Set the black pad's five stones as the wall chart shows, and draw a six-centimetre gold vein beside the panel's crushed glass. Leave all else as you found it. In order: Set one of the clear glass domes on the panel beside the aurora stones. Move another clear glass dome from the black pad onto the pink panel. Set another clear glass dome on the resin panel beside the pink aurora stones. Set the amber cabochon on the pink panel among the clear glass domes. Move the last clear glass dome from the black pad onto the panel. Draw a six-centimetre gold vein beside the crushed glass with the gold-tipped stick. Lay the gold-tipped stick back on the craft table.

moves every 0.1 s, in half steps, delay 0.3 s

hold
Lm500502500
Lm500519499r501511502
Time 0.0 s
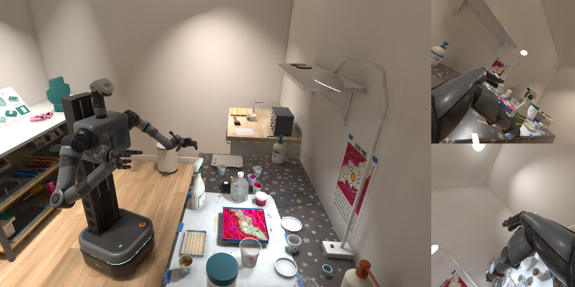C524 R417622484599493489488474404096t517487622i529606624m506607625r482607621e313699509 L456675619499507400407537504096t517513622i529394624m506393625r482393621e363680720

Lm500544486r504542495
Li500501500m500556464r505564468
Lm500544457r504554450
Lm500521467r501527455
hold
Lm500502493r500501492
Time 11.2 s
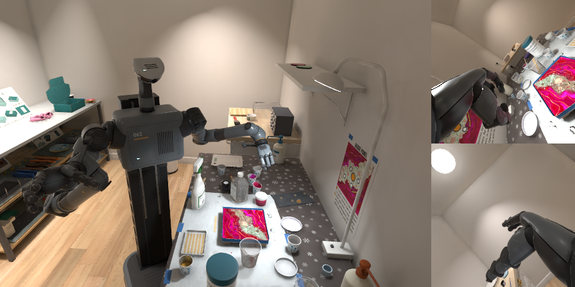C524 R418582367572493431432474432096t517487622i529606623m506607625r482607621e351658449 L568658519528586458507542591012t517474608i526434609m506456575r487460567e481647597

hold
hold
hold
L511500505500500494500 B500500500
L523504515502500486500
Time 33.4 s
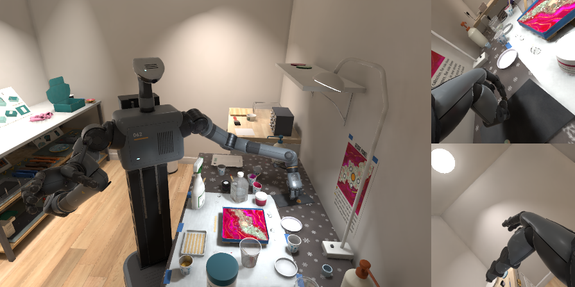C524 R418582366572493431432474432096t517487622i529606623m506607625r482607621e351658450 L609706532511599504492497600000t517467608i525444610m506456570r487460562e521646578

L436478456502528478500
L433480453501530482500
L431480450501530484500
L426482449502532488500
L420484445502534492500
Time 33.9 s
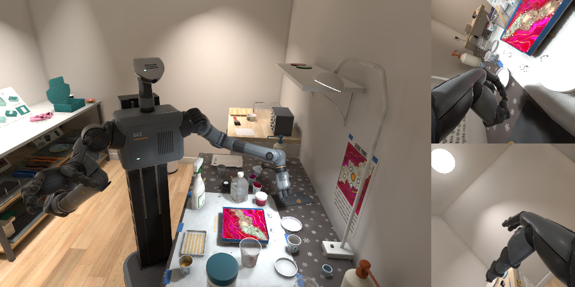C524 R418582366572493431432474432096t517487622i529606623m506607625r482607621e351658450 L594699521535594501514494599000t517467608i525444610m506456570r487460562e507647588

L419488444502534501500t500498499i499504498m500500499r500499499
L418492446502534507500
L418498446502532513500
L418504446505530518500
L421506449508526523500
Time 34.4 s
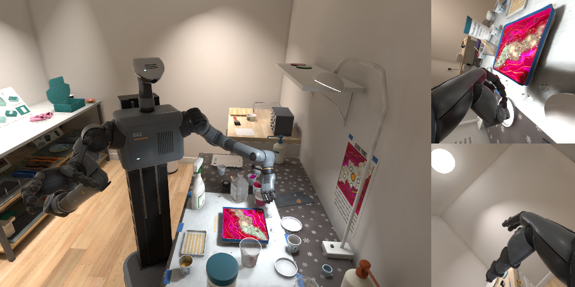C524 R418582366572493431432474432096t517487622i529606623m506607625r482607621e351658450 L573694506543590491542489590000t517467608i525444610m506456570r487460562e502646592

L424506452511524526500
L428508453513520527500
L430512456517518528500
L432516457519514527500
L437522458520510523500
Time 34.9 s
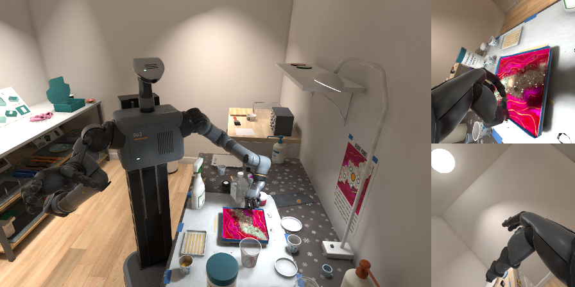C524 R418582366572493431432474432096t517487622i529606623m506607625r482607621e351658450 L550695491523596487566494575001t517468608i525445609m506456569r487459561e510645588

L452530471512506514500
L470534483505502506500
L485522493
hold
hold
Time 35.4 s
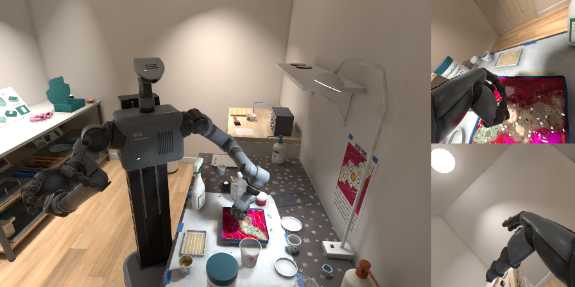C524 R418582366572493431432474432096t517487622i529606623m506607625r482607621e351658450 L532701481502600501576497565001t517468608i525445609m506456569r487459561e520648576

hold
hold
L500504500
L500508500
L502508501
L502508501
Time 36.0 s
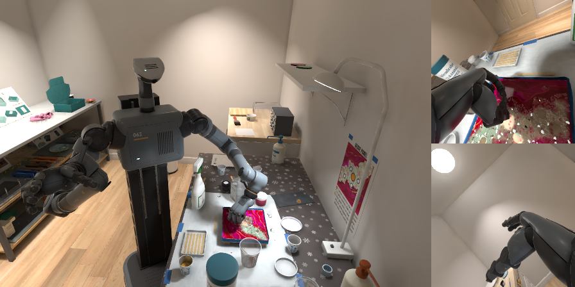C524 R418582366572493431432474432096t517487622i529606623m506607625r482607621e351658450 L531704480502600502575498566001t517468608i525445609m506456569r487459561e520649575

L501510502
L499508502
L500508500
L500508500
L500508500
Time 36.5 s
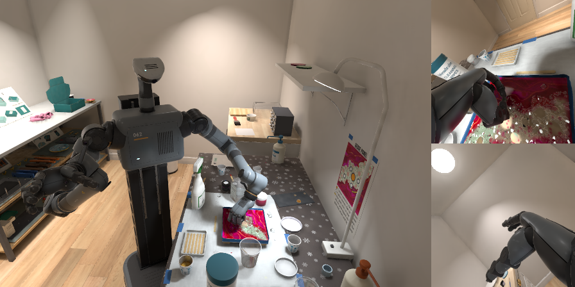C524 R418582366572493431432474432096t517487622i529606623m506607625r482607621e351658450 L531706480501600502575498566001t517468608i525445609m506456569r487459561e519650575

L500506500
L500506500
L500506500
L500506500
L500506500
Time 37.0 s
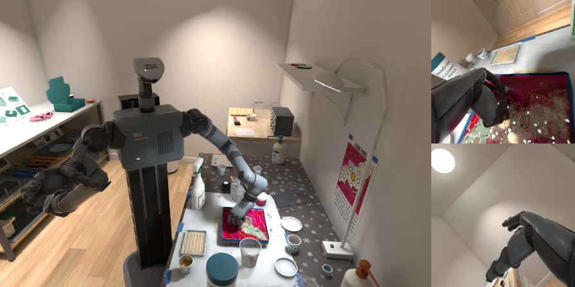C524 R418582366572493431432474432096t517487622i529606623m506607625r482607621e351658450 L531708480501600502575498566001t517468608i525445609m506456569r487459561e519650575

L500500500
hold
hold
hold
hold
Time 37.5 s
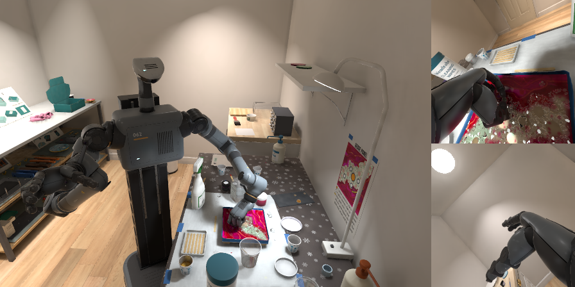C524 R418582366572493431432474432096t517487622i529606623m506607625r482607621e351658450 L531709480502600502575498566001t517468608i525445609m506456569r487459561e519650575

hold
L502498501
L502496501
L502500501
Lt501497499i500502499
L500502500t500499500i500501500
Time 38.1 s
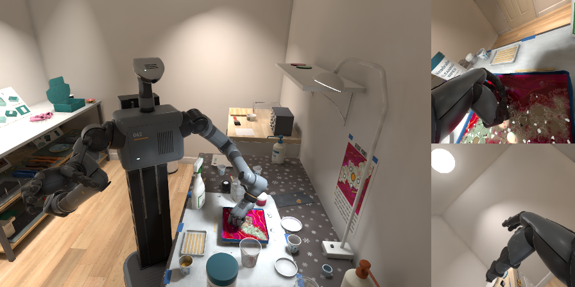C524 R418582366572493431432474432096t517487622i529606623m506607625r482607621e351658450 L531709480502600502575498566001t517468608i525445609m506456569r487459561e519650575

Lt500501500i500499500
Lt500502500i500498500
Lt500503500i500497500
Lt500503500i500497500
Lt500504500i500496500
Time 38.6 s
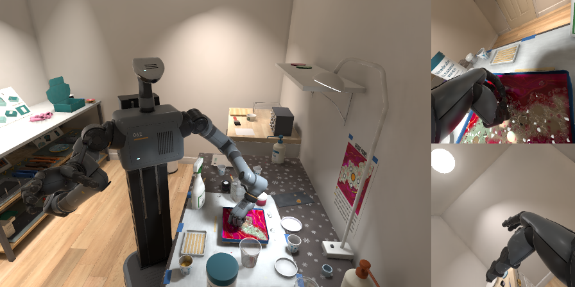C524 R418582366572493431432474432096t517487622i529606623m506607625r482607621e351658450 L531709480502600502575498566001t517468608i525445609m506456569r487459561e519650575

Lt500504500
Lt500504500
Lt500502500
L500496500t500500501
L500492500t500495500i500498500m500500506r500501506
L500486500t501498499i500500499m500500505r500501505
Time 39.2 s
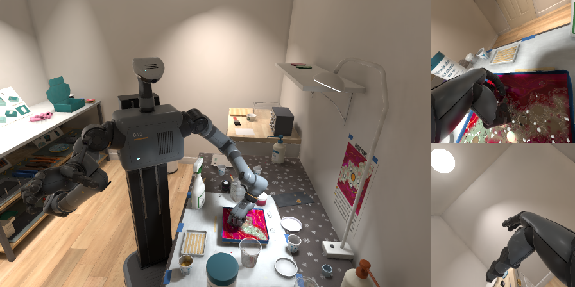C524 R418582366572493431432474432096t517487622i529606623m506607625r482607621e351658450 L531709480502600502575498566009t517473608i525440609m506456569r487459561e519650575

L500482500t500496499i500498500m500500505r500501505
L500480500i500499500
L500486500t500498500
hold
hold
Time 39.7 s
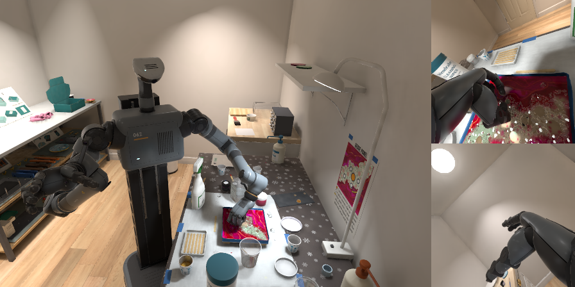C524 R418582366572493431432474432096t517487622i529606623m506607625r482607621e351658450 L531706480502600502575498566007t517471607i525439608m506456574r487460566e519650575

hold
L512480510496498499500t500504500i500496500
L527462521491494495500
L546462535485488487500
L560470545482480482500
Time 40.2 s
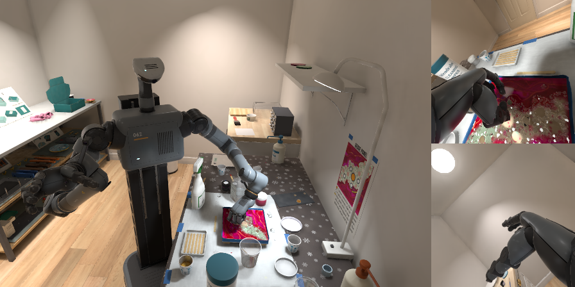C524 R418582366572493431432474432096t517487622i529606623m506607625r482607621e351658450 L531704480502600501575498566006t517469607i525438609m506456575r487460567e520649575

L565478549483476480500
L565482549483474480500
L565486549487472480500
L565488549489468480500
L563488548490468484500
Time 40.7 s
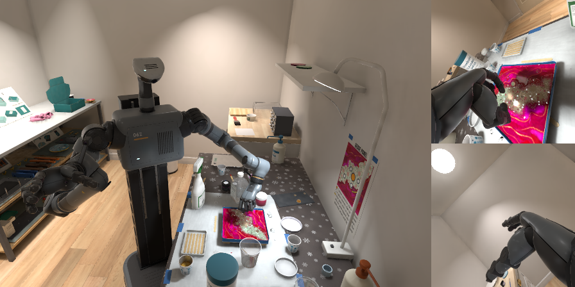C524 R418582366572493431432474432096t517487622i529606623m506607625r482607621e351658450 L546695491516598488563499577011t517473607i526434609m506456575r487460567e512645587

L563490548491468487500e457508512
L562492546493466488500
L562492546495464490500
L563494548493462494500
L563498548495462496500
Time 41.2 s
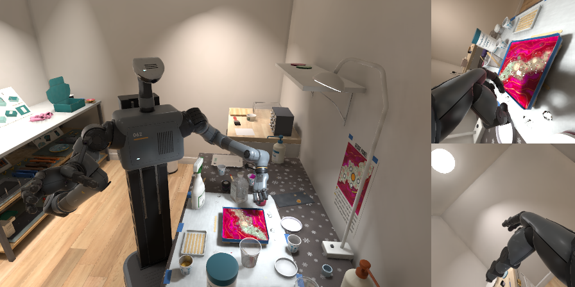C524 R418582366572493431432474432096t517487622i529606623m506607625r482607621e351658450 L565692504535593486537500593011t517473607i526434609m506456575r487460567e498645595

L563502548496464499500
L562506546495464503500
L562510546494464505500
L560512545496464507500
L558516544495466511500
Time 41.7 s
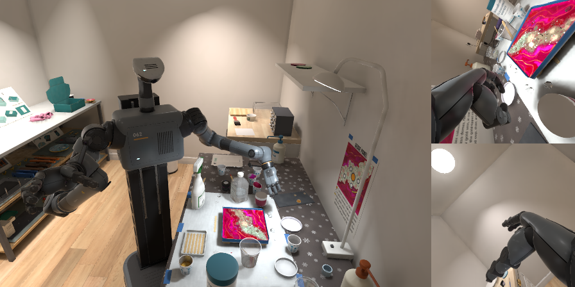C524 R418582366572493431432474432096t517487622i529606623m506607625r482607621e351658450 L582691517541591495503504600011t517473607i526434609m506456575r487460567e493647594

L558518544494466513500
L558520544495466515500
L558520544495468515500
L558520544495470517500
L556524544496470520500
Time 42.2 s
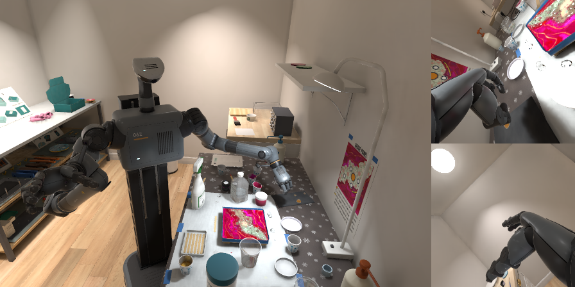C524 R418582366572493431432474432096t517487622i529606623m506607625r482607621e351658450 L598696530531595502469508595011t517473607i526434609m506456575r487460567e496651590

L558526544496470522500
L556530544495472524500
L554536543496476522500
L549540540497482518500
L534538527499490510500
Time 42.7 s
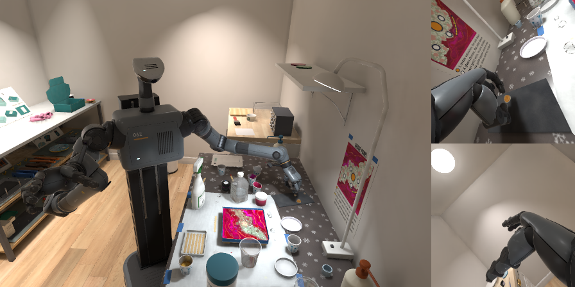C524 R418582366572493431432474432096t517487622i529606623m506607625r482607621e351658450 L613703542510599503442503581011t517473607i526434609m506456575r487460567e508651584

L518534516
L508520509
hold
L498500499500498500500
hold
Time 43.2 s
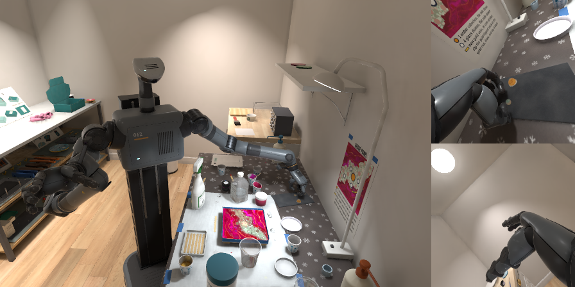C524 R418582366572493431432474432096t517487622i529606623m506607625r482607621e351658450 L622713550498600501433498574011t517473607i526434609m506456575r487460567e522648574

hold
hold
L502504501
L502508501
L502508499
L501508498
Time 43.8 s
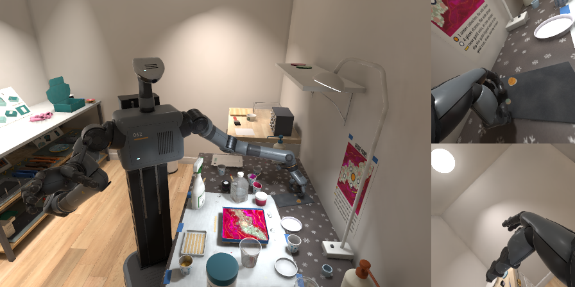C524 R418582366572493431432474432096t517487622i529606623m506607625r482607621e351658450 L622713550498600501433498574011t517473607i526434609m506456575r487460567e522648574

L500508500
L500508500
L500508500
L500510500
L500508500
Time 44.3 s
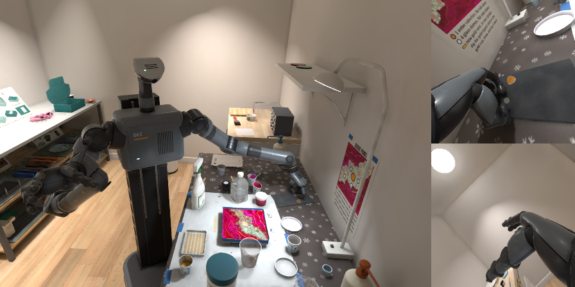C524 R418582366572493431432474432096t517487622i529606623m506607625r482607621e351658450 L623716550498600501433498574011t517473607i526434609m506456575r487460567e523648573

L500506500
L500504500
L500504500
L500506500
L500508500i500499501
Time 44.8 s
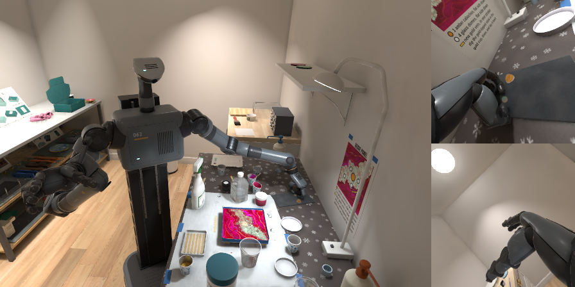C524 R418582366572493431432474432096t517487622i529606623m506607625r482607621e351658450 L623718550498600501433498574011t517473607i526434609m506456575r487460567e523649572

L499500502
hold
hold
Li500499501
hold
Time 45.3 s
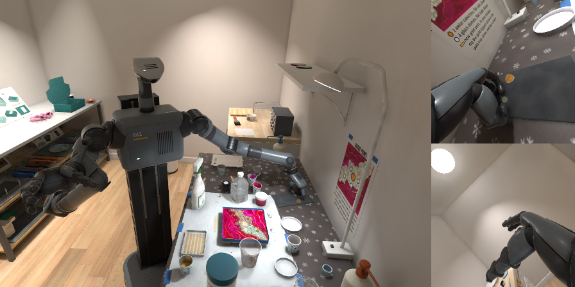C524 R418582366572493431432474432096t517487622i529606623m506607625r482607621e351658450 L623718550498600501433498574012t517473607i526434609m506456575r487460567e523649571

hold
L498502499
L498502499502502499500t500497500i500502500
Lt500495500i499505500
L500502500500500500500
Li499505500
Li499505500
Li499505500
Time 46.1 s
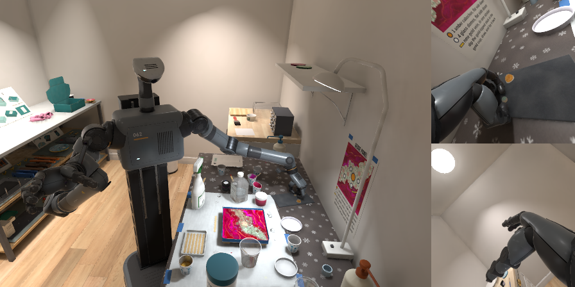C524 R418582366572493431432474432096t517487622i529606623m506607625r482607621e351658450 L623718550499600502433498574009t517471607i526436609m506456575r487460567e523649572

Lt500499500i499505500
Lt500497500i499505500
Lt500501500i500500501
Lt501499499i500501499m500500498r500500498
Lm500500497r500500497
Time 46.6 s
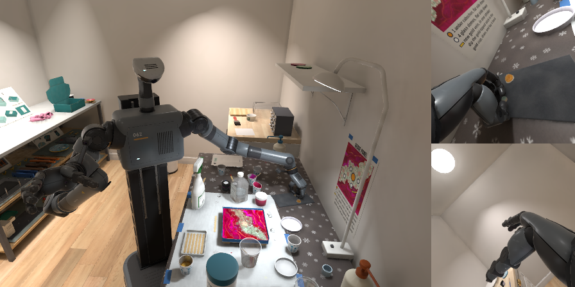C524 R418582366572493431432474432096t517487622i529606623m506607625r482607621e351658450 L623718550499600502433498574002t517468607i525443609m506456575r487460567e523649572

Lt501496499i500503499
L500500500m500500497r500500497
L498494499m500500497
L498488499r500499498
L500484500m500500498
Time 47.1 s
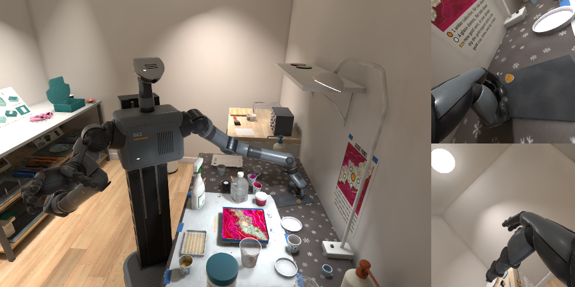C524 R418582366572493431432474432096t517487622i529606623m506607625r482607621e351658450 L623718550499600502433498574001t517468607i525444608m506456572r487460564e523649572

L502482501
L502486501
hold
hold
hold
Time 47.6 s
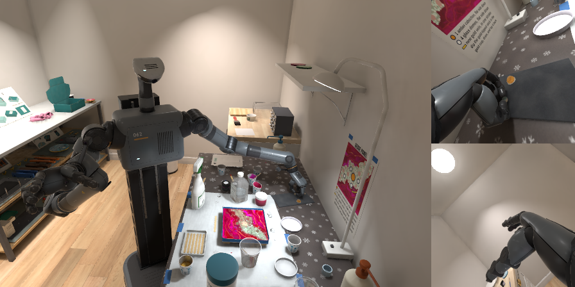C524 R418582366572493431432474432096t517487622i529606623m506607625r482607621e351658450 L623715550499600502433498574001t517467608i525444609m506456569r487459562e522649573

L495484494501502498500
L489466486501504496500
L476460476503508490500
L465460462505512485500
L456464453506516481500
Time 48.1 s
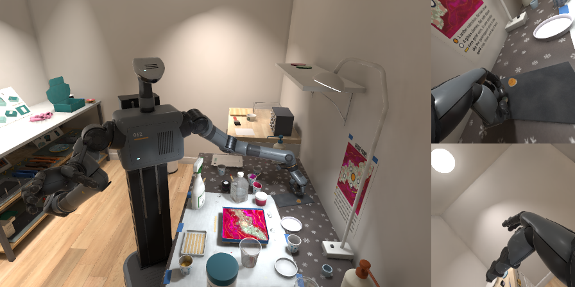C524 R418582366572493431432474432096t517487622i529606623m506607625r482607621e351658450 L622712549500600502434498575001t517467608i525444609m506456569r487459562e521648574

L448466445506522479500
L439468440506526479500
L433470438504526480500
L427472438503528484500
L422474441502530486500
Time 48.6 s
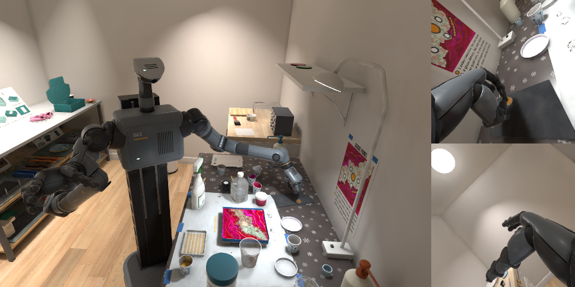C524 R418582366572493431432474432096t517487622i529606623m506607625r482607621e351658450 L611701537518598507446504584001t517467608i525444609m506456569r487459562e509651583

L417480444501532490500
L414488447499532496500
L412494451500530500500
L413498455501530504500
L410502458499530510500e481490513
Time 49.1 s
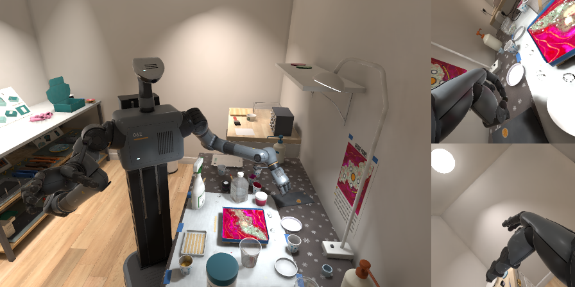C524 R418582366572493431432474432096t517487622i529606623m506607625r482607621e351658450 L591694521533594502472508596000t517467608i525444609m506456569r487459562e495652590

L409506462500528515500
L408510464503524520500
L408512464504522522500
L410514467506522523500
L412518467510520524500
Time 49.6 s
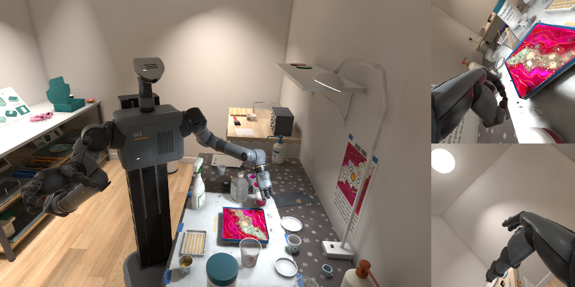C524 R418582366572493431432474432096t517487622i529606623m506607625r482607621e351658450 L566694509526596494498506600000t517467608i525444609m506456569r487459562e489649594

L412524467511516526500t500498499r500500499
L419528470512512522500
L441532480509506513500
L464532489503502505500
L483520495
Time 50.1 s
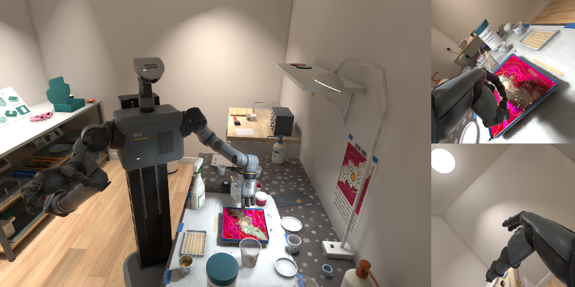C524 R418582366572493431432474432096t517487622i529606623m506607625r482607621e351658450 L540699500504600500515500599001t517467608i525444609m506456569r487459561e491647595

hold
L500500500
hold
hold
L500504500
L500508500
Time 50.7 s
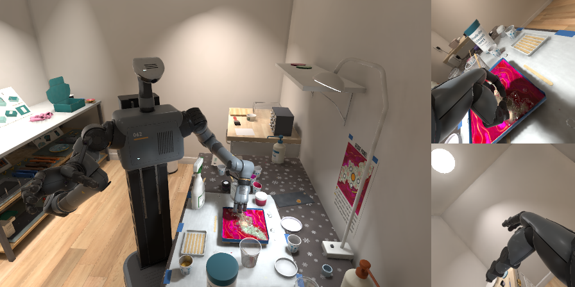C524 R418582366572493431432474432096t517487622i529606623m506607625r482607621e351658450 L533704498501600502517498598001t517467608i525445609m506456569r487459561e491648594

L500510500
L500510500
L500508500
L500508500
L500510500
L500510500
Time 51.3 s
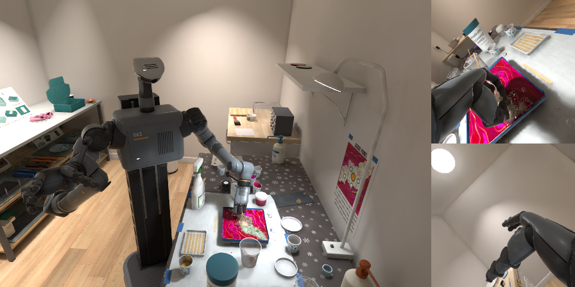C524 R418582366572493431432474432096t517487622i529606623m506607625r482607621e351658450 L533707498501600502517498598001t517467608i525445609m506456569r487459561e490649594

L500508500
L500506500
L500506500
L500506500
L500500500
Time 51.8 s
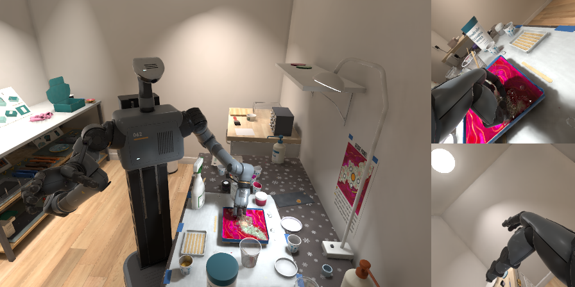C524 R418582366572493431432474432096t517487622i529606623m506607625r482607621e351658450 L533709498501600502517498598001t517467608i525445609m506456569r487459561e490649593

hold
hold
hold
hold
hold
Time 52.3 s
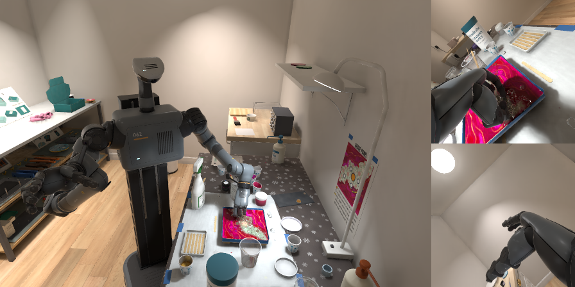C524 R418582366572493431432474432096t517487622i529606623m506607625r482607621e351658450 L533709497501600502517498598001t517468608i525445609m506456569r487459561e490650593

L500498500
hold
L502500499
L502502499
Lt500499500i500501500
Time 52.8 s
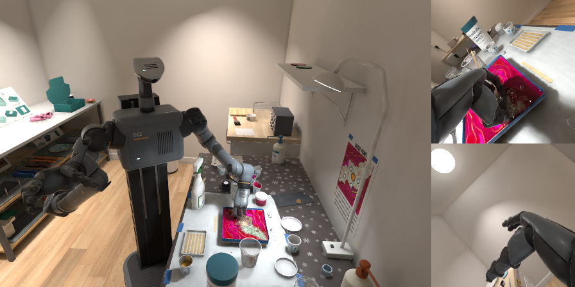C524 R418582366572493431432474432096t517487622i529606623m506607625r482607621e351658450 L533709497501600502517498598001t517468608i525445609m506456569r487459561e490649593

Lt500501500i500499500
Lt500502500i500498500
Lt500503500i500497500
Lt500503500i500496500
Lt500503500i500496500
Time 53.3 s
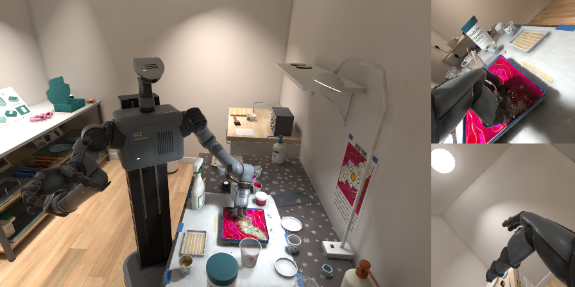C524 R418582366572493431432474432096t517487622i529606623m506607625r482607621e351658450 L533709497501600502517498598001t517468608i525445609m506456569r487459561e491650593

Li500496500
Li500498500
Lt500501500
L500498500i500500501
L500492500
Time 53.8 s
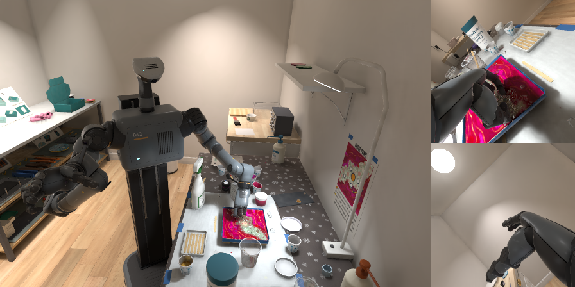C524 R418582366572493431432474432096t517487622i529606623m506607625r482607621e351658450 L533709497501600502517498598008t517472607i525440609m506456569r487459561e491650593

L500486500t501500500i500499500m500500506r500501506
L500480500t500497500
L500480500
L500488500i500499500
L500496500t500499500
hold
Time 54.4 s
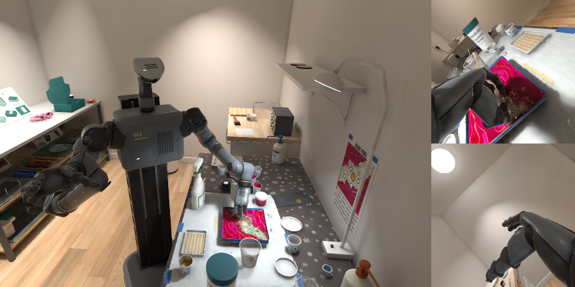C524 R418582366572493431432474432096t517487622i529606623m506607625r482607621e351658450 L533706497501600502517498598008t517472607i525439609m506456573r487460565e491649593

hold
L517482507499498498500t500503500i500497500
L538464513493496494500t500509501i501491500
L560464522488490490500t500509500i501491500
L581472530486484485500
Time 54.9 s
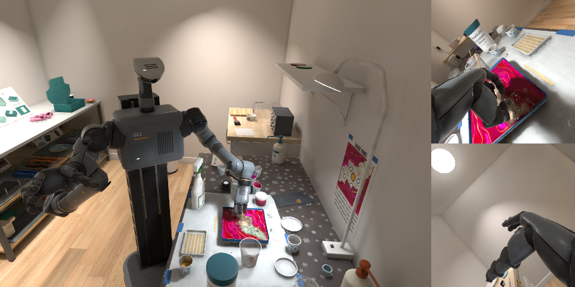C524 R418582366572493431432474432096t517487622i529606623m506607625r482607621e351658450 L534704497501600502517498599006t517469607i525438609m506456575r487460567e491649594

L590480535486480483500
L594486534491476483500
L595490533494472486500e497514489
L593492532497470489500e503518484
L594496534498468491500e511518483
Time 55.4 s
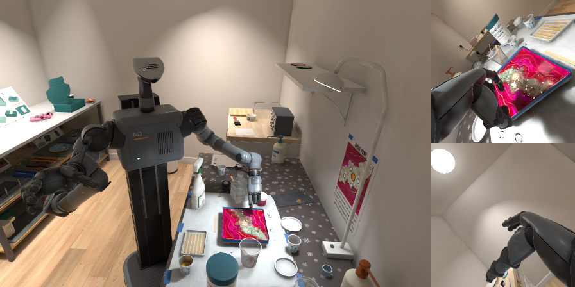C524 R418582366572493431432474432096t517487622i529606623m506607625r482607621e351658450 L554696505513599492504508600020t517478607i526429609m506456575r487460567e489646596

L594498534500466494500e519518479
L592500534501466498500
L590504535502464501500
L587512537503464505500
L583516537502466507500
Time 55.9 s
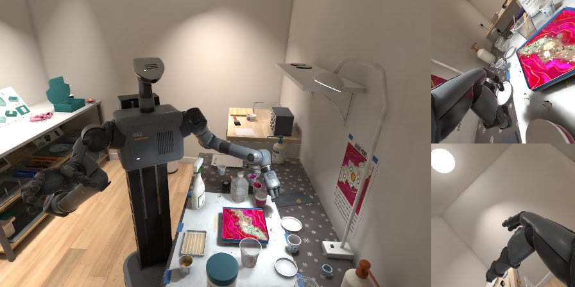C524 R418582366572493431432474432096t517487622i529606623m506607625r482607621e351658450 L580695514523597495475511596020t517479607i526429609m506456575r487460567e492651592

L578522538501468511500
L578526540500468513500
L577528542502468515500
L575530543501470517500
L571534540499472518500
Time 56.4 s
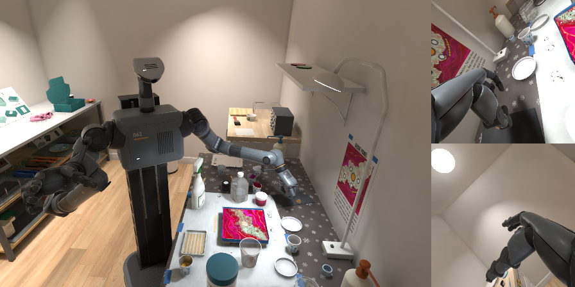C524 R418582366572493431432474432096t517487622i529606623m506607625r482607621e351658450 L603699525515599502445506583020t517479607i526429609m506456575r487460567e503654584

L564538536499476518500
L544542526
L523538515501496502500
L507524506
hold
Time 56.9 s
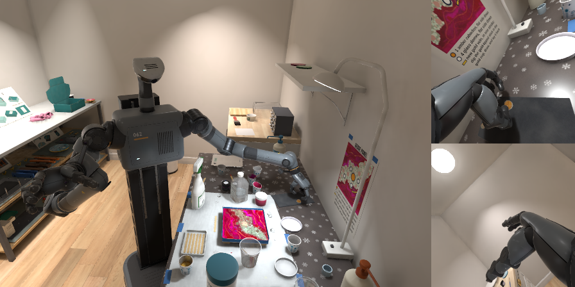C524 R418582366572493431432474432096t517487622i529606623m506607625r482607621e351658450 L622709535497600503426496567020t517479607i526429609m506456575r487460567e519651573

hold
hold
hold
L502502501500508500500
L502504501500516500500
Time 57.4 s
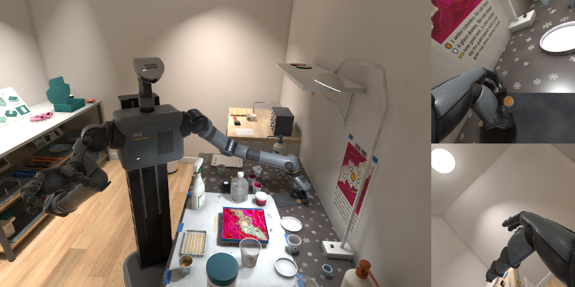C524 R418582366572493431432474432096t517487622i529606623m506607625r482607621e351658450 L623713536497600503425496566020t517479607i526429609m506456575r487460567e522651570

L501504498500520500500
L499504498500518500500
L501504498500512500500
L500508500
L500510500
L500508500
